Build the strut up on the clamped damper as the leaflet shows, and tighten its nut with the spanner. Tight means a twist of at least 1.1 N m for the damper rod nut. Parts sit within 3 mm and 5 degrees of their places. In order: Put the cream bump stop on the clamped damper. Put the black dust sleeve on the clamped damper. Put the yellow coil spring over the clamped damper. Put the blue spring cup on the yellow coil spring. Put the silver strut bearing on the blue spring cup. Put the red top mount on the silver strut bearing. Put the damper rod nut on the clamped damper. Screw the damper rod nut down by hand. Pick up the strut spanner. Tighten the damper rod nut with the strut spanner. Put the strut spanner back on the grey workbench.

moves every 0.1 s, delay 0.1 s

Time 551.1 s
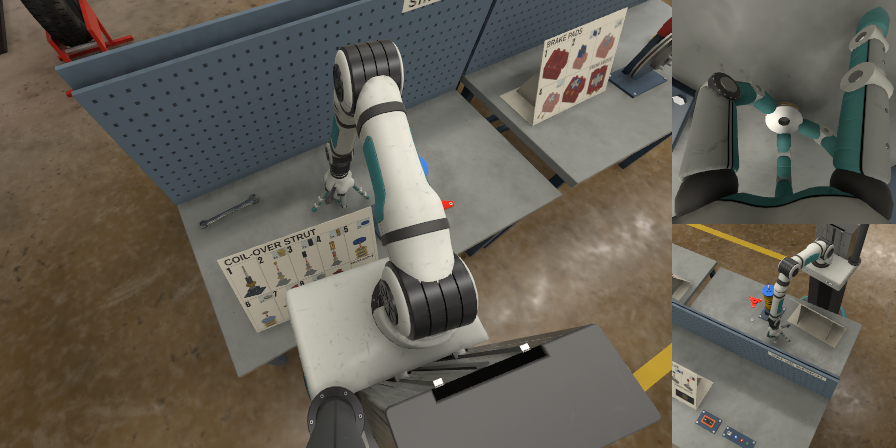C564 R502739397500600500474500596036t500474632i600467640m515521632r485521633l400468640e513584358 E481564

R507452505500502500500
R509449507500502500500
R511450509499503500500
R514450510499504500500
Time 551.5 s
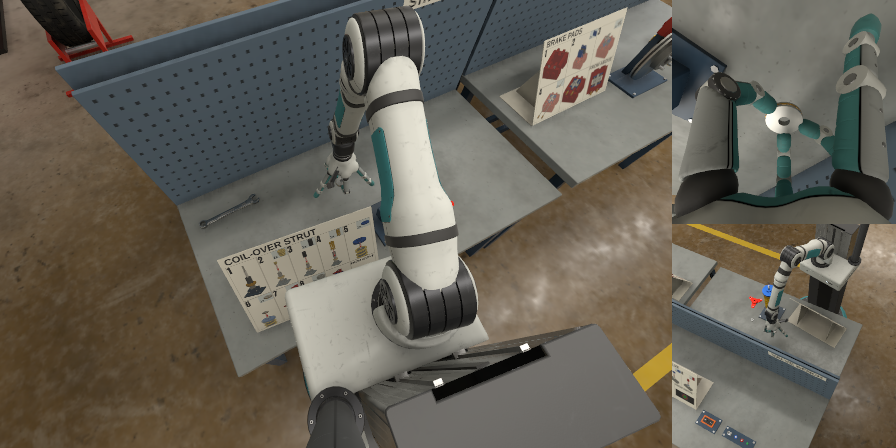C564 R505718400500600500476500597036t500474632i597468642m515521632r485521633l400468640e516569351 E481564

R515451510500504500500
R516451508500503500500
R517451507499503500500
R519451507499504500500
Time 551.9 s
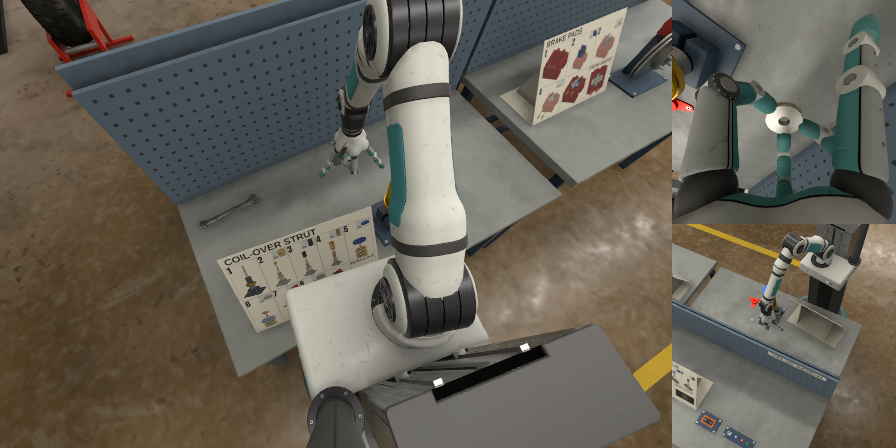C564 R511697404500600500482500598036t500474632i597468642m515521632r485521633l400468640e522556343 E481564

R519452505500505500500
R520452501500505500500
R521452497499504500500
R523454493499505500500
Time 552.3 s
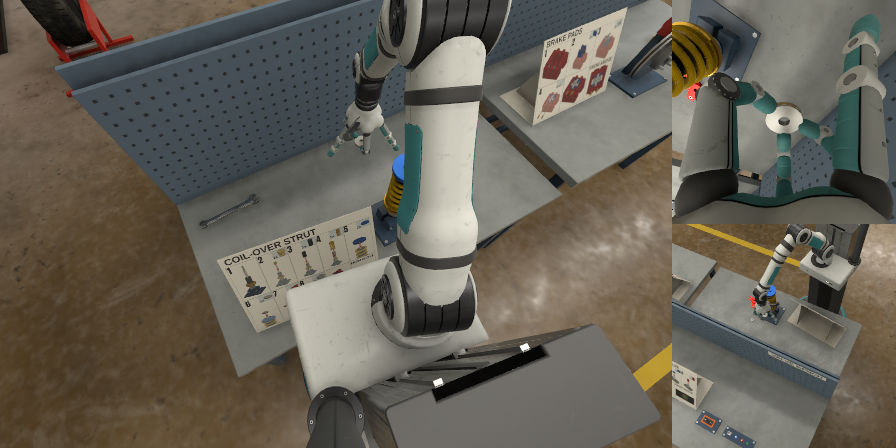C564 R520676406499600500489500599036t500474632i597468642m515521632r485521633l400468640e527545333 E481564

R525456489500505500500
R527459483500505500500
R528464476499506500500
R529472470499507500500
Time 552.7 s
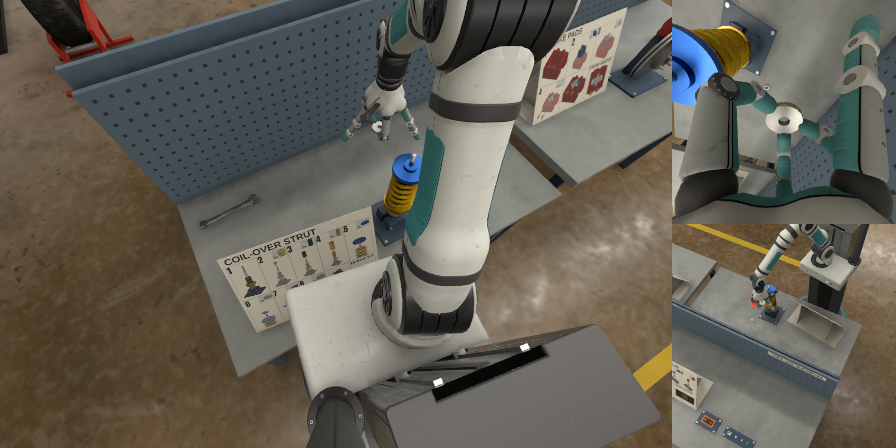C564 R531657400499600500497500600036t500474632i597468642m515521632r485521633l400468640e532536319 E481564

R530479465499508500500
R531489460499508500500
R529497459499508500500
R523501467499507500500
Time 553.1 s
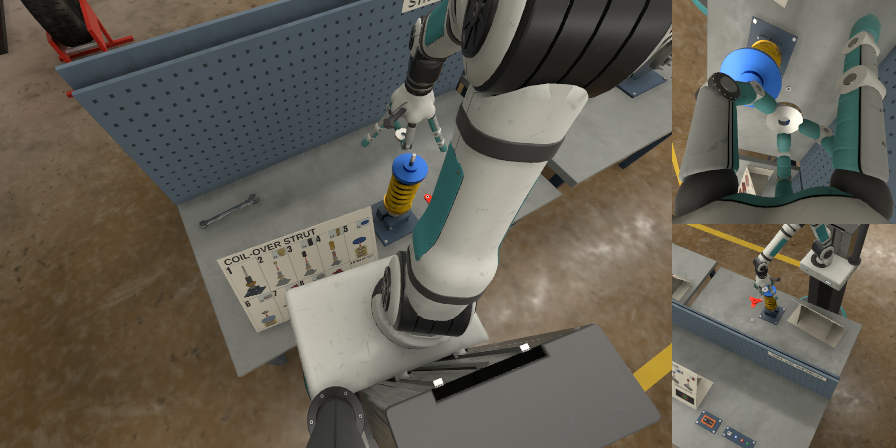C564 R544650384498600499509501600036t500474632i597468642m515521632r485521633l400468640e536529303 E481564

R516503476500506499500t500502499i505499497r503498498
R508503488
R503501496
R501500499499500500500
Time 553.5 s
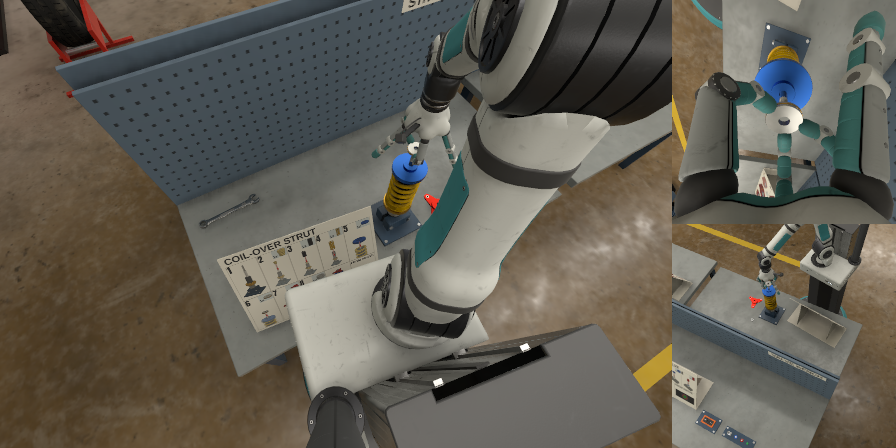C564 R550651376499600500516501599036t500473632i600468640m515521632r485521632l400468640e537527296 E481564

hold
hold
R500503499500500499500
R500507499501500498500
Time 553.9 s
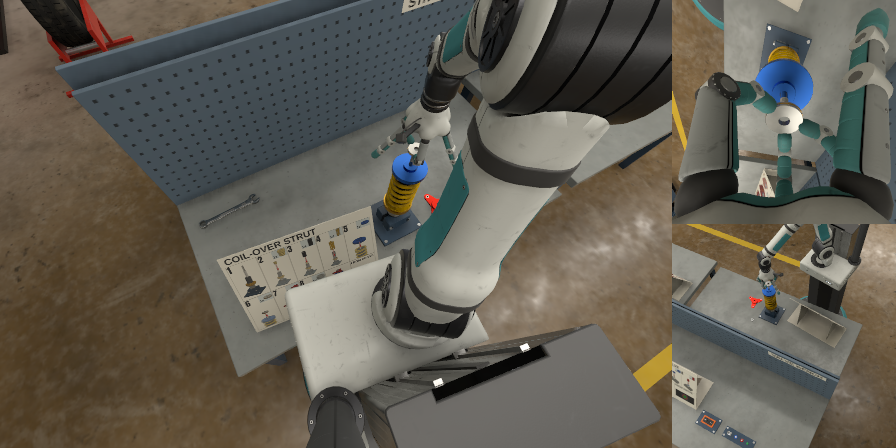C564 R550651376499600499516501599036t500473632i601468639m515521632r485521632l400468640e537527296 E481564

R501509499
R501509500
R501511500
R500513500
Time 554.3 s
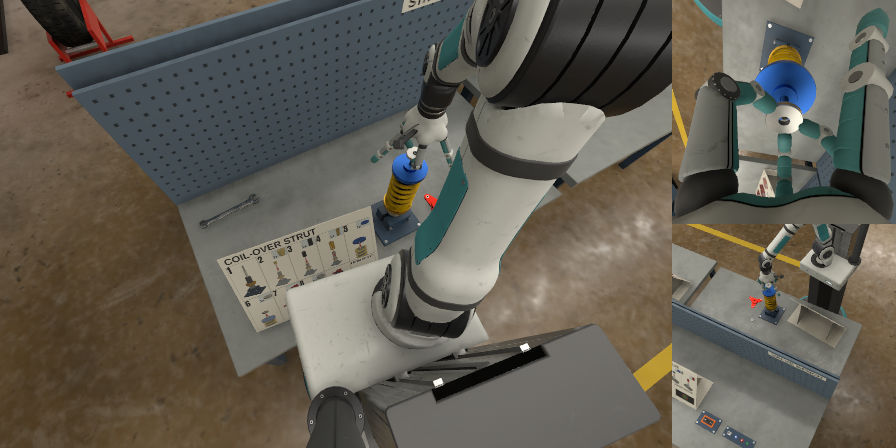C564 R550655376500600499516501599036t500473632i601468639m515521632r485521632l400468640e537528298 E481564

R500516499
R500517499
R501515499
R501510499m497498499r501497498
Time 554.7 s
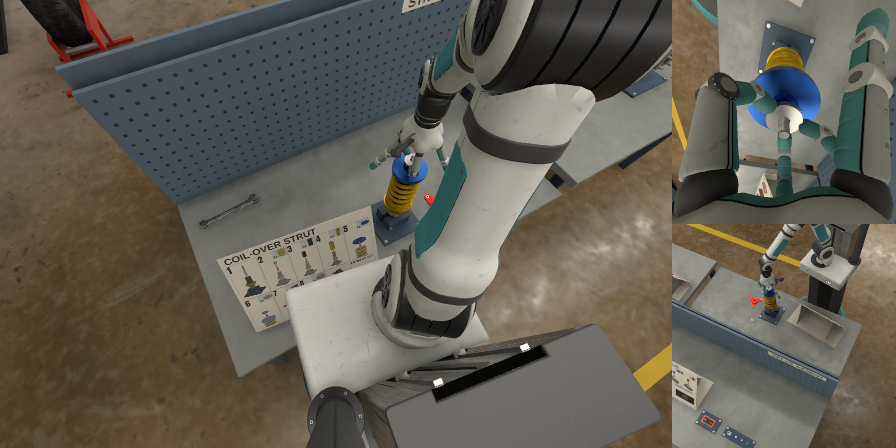C564 R550663376500600499516501599036t500473632i601468639m515521632r486521632l400468640e538529303 E481564

hold
R500500499
hold
hold
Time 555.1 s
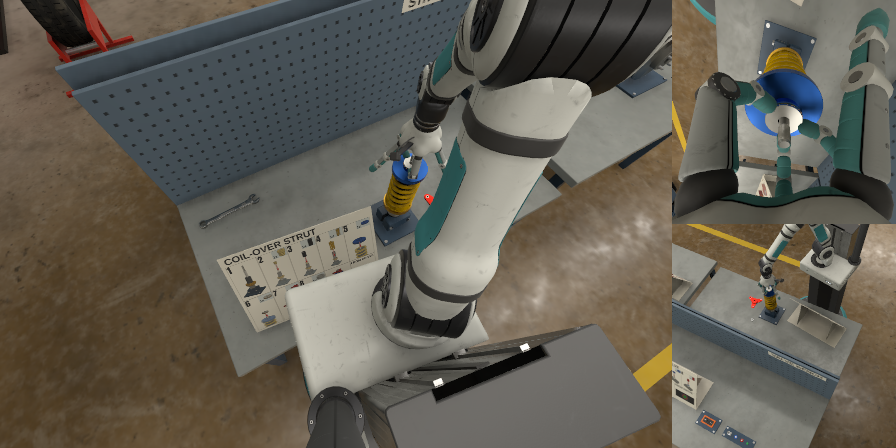C564 R550665376500600500516500599036t500473632i601468639m514521633r485521632l400468640e538530305 E481564

Rm499499499r502498499
Rt500501500i501500500r501499500l499500500
R501498499t500499500m500501500r500501500
hold
R500496499t500499500m501501500r499501500
R500494500t500499500i499500501m501501500
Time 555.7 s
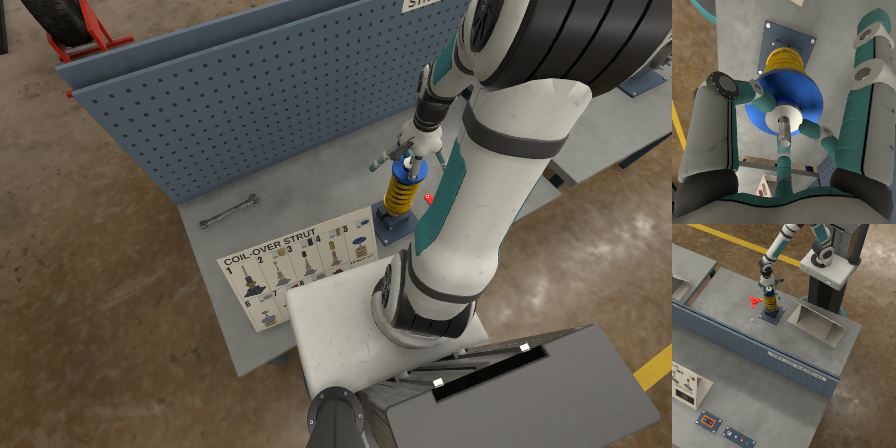C564 R550664376500600499516500599038t500472633i601468639m515522633r484522633l400468640e538530305 E481564

R501492500t500498500m501502500r499502500
R501491499i505498496m502502500r499502500l494498496
Ri507498495l491497493
R500497499i508497493l491497492
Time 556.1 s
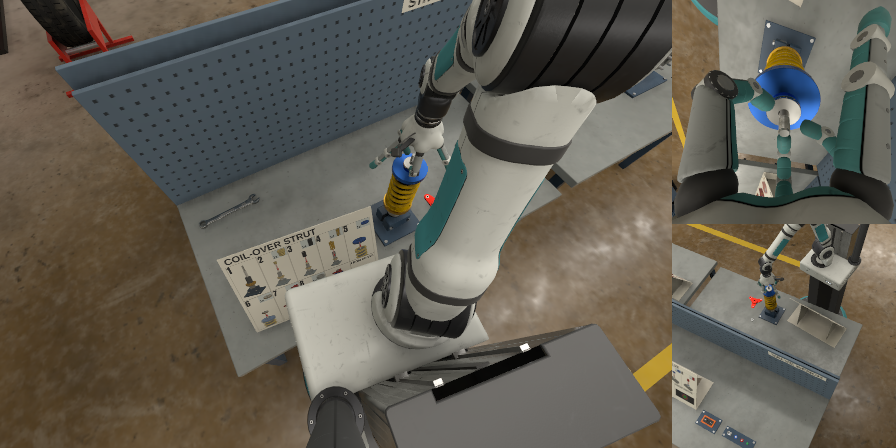C564 R550661376500600500516500599042t500470633i602467638m516524633r483523633l397467638e538529303 E481564

Ri507498494l493497494
Ri506498494l495498495
R501499499t500499500m501501500r499501500
R501492499t500496503i503499497m503504503r497504503
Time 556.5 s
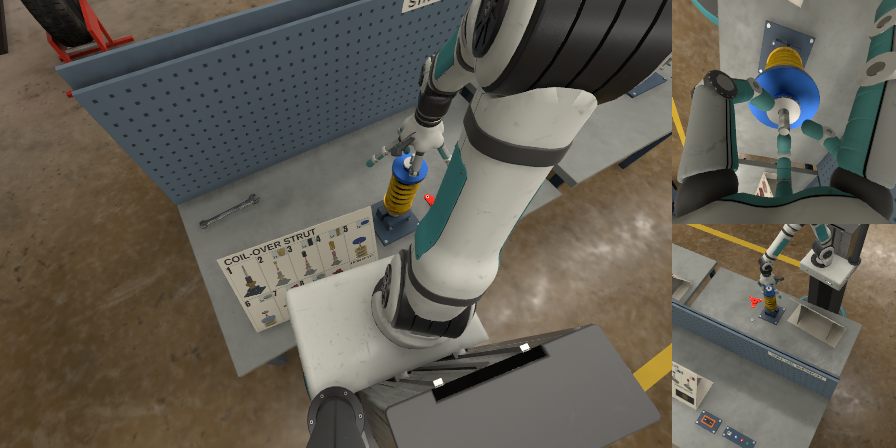C564 R550661376500600500516500599043t500470633i610464631m517524633r483524633l388464630e538529302 E481564

R501484499t500495503
R503476500501503500500l498499498
R507473500502506500500
R517479501504512499500
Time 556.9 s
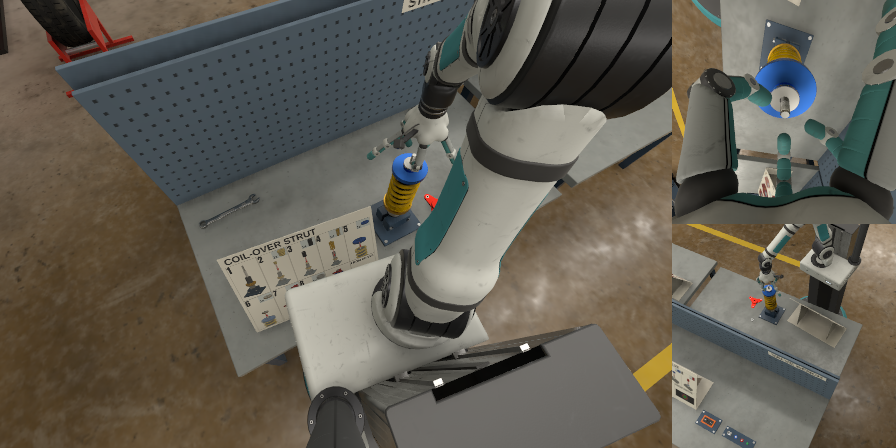C564 R551653376500600501519499598052t500465636i613464629m520528635r480528635l391465633e537528298 E481564

R529489504506518499500l496499496
R539499507508523499500
R545507509508526499500
R545515510507526500500
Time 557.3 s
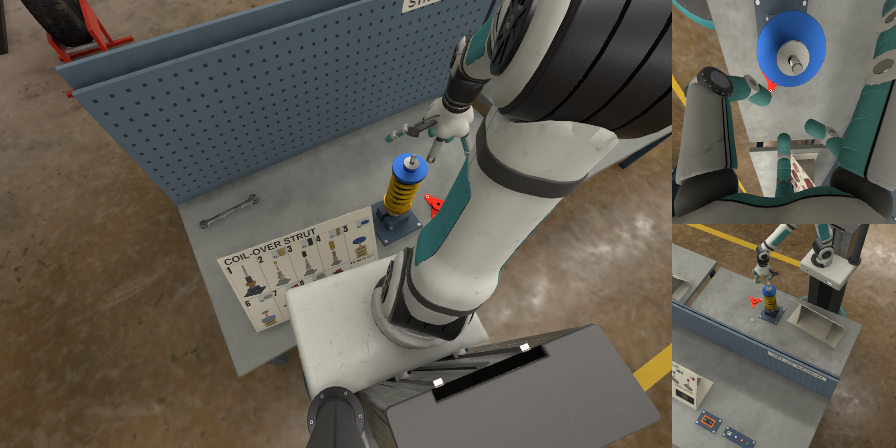C564 R564649379503599510547490588053t500465636i613464629m520528636r480528636l391465633e538527293 E481564

R543521511507525500500
R540528511506523499500
R536533512504521500500
R531538511503518501500
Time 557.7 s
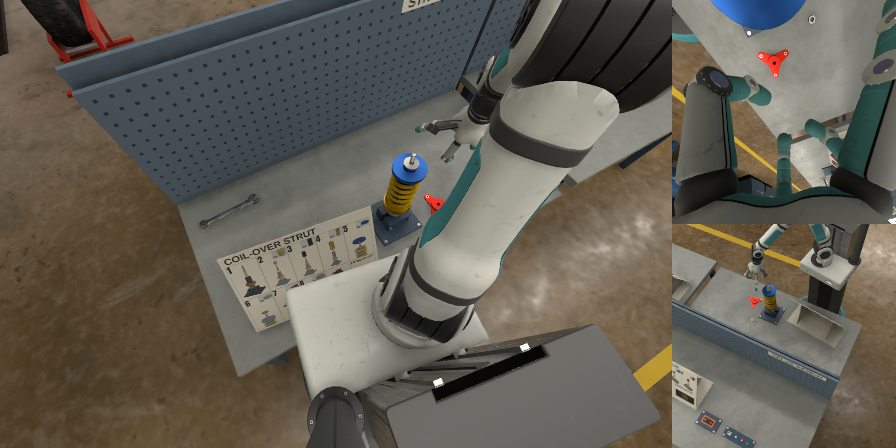C564 R583660384508598517575483564053t500465636i613464629m520528636r480528636l391465633e545530303 E481564

R526542511502516501500
R521545510500515502500
R516547508499513502500
R511549506499511502500
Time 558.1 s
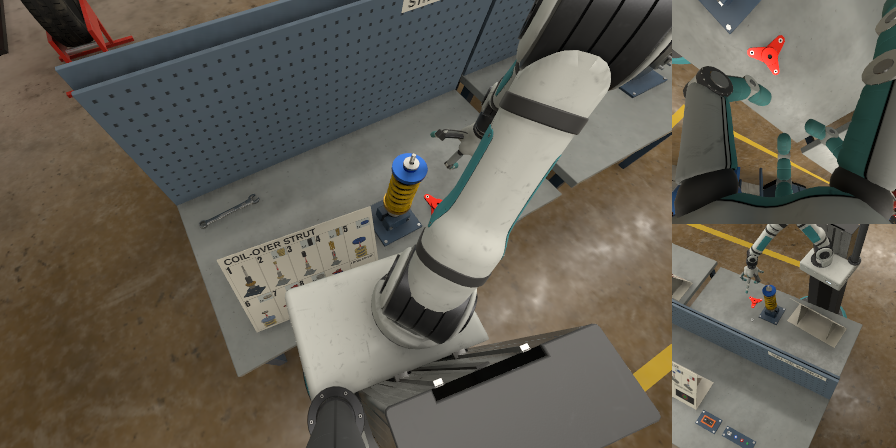C564 R594679389508598515589486543053t500465636i613464629m520528636r480528636l391465633e555538318 E481564

R508549505498510503500
R505550503497509503500
R502550501497507503500
R498550500496506503500
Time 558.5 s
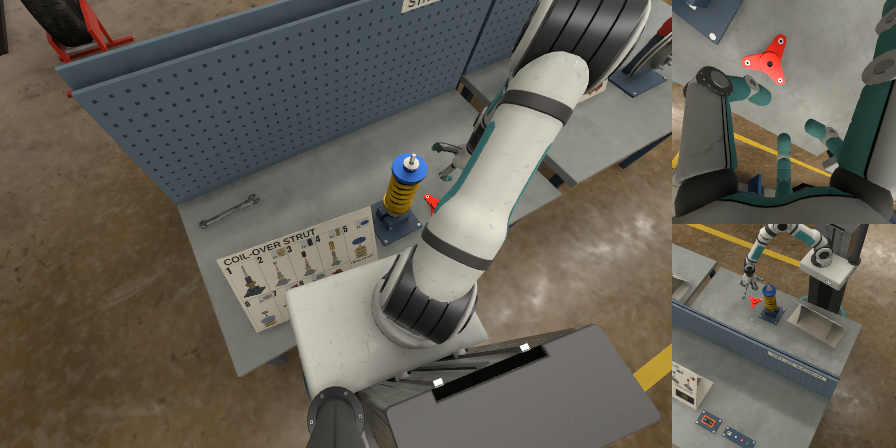C564 R597701391506599510595492530053t500465636i613464629m520528636r480528636l391465633e564552333 E481564

R496549499496506503500
R494549497496505502500
R493547496496505502500
R494538496497504502500
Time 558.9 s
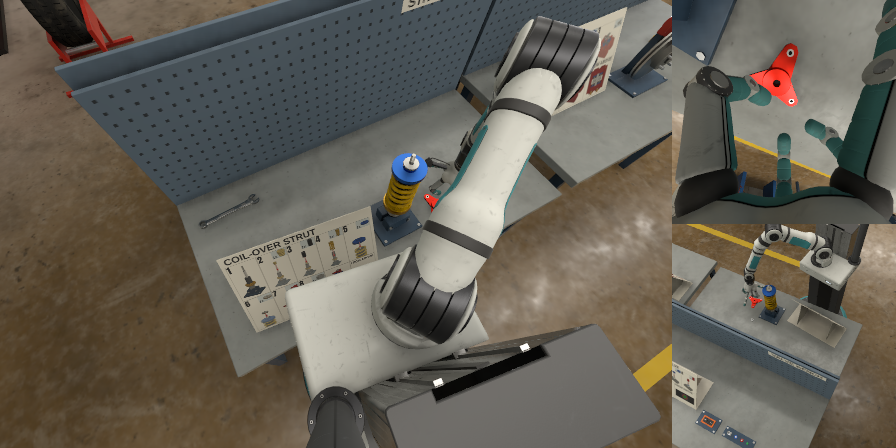C564 R595724390502600503597498522053t500465636i613464629m520528636r480528636l391465633e570569344 E481564

R495526497498502502500
R497512498
R498503499500500500500
hold
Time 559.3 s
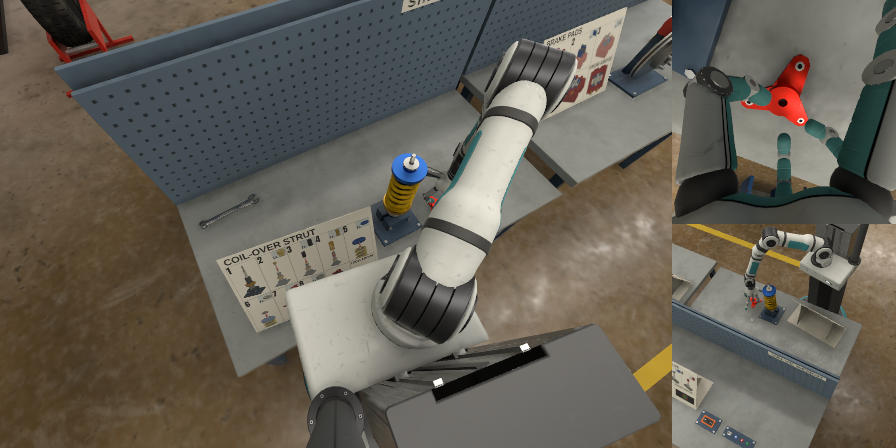C564 R593734389500600500598501519053t500465636i613464629m520528636r480528636l391465633e572580349 E481564

hold
R500498499
hold
R499498499
R499498499
hold
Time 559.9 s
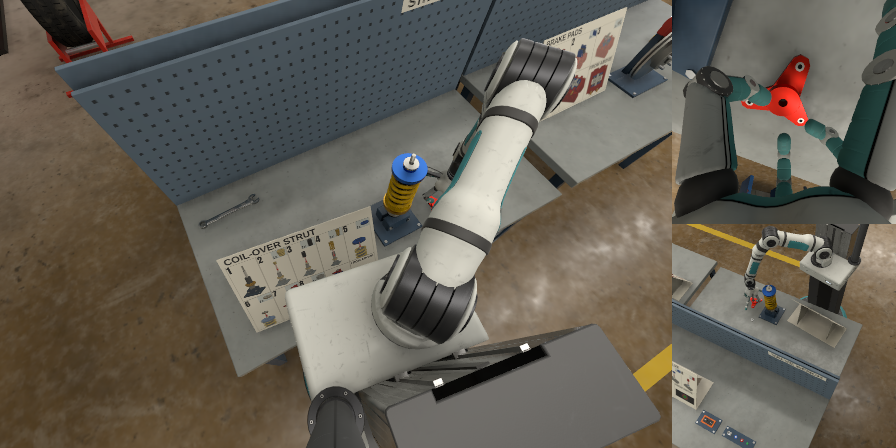C564 R593734389500600500598500519053t500465636i613464629m520528636r480528636l391465633e572579349 E481564

hold
R499505499
R499511498
R499516498500501500500
R499517499
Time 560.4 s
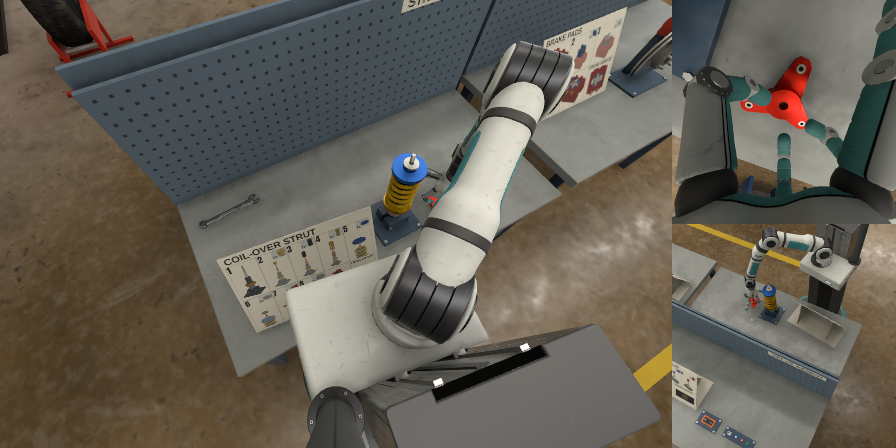C564 R593736389500600500598500519053t500465636i613464629m520528636r480528636l391465633e572581350 E481564

R500515499
R500511499
R500505499
R499501499
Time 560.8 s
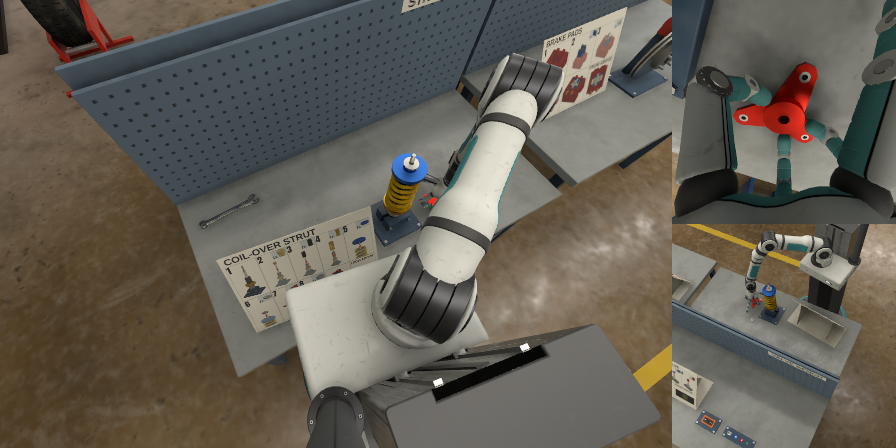C564 R593743389500600499598500518053t500465636i613464629m520528635r480528635l391465633e573587352 E481564

Rm501501501r499501501
hold
Rt500502498m500499498r501499498
R499501499500500500500t500506497m498496498r503496498
